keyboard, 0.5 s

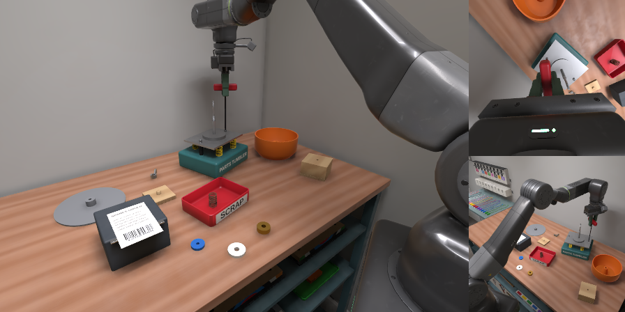R -31 158 867, 0 100 0, 14 0 -99, 16. Base. Camera 402, 0 42 91, 100 0 0

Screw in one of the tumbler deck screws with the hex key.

> w1 e48 x16
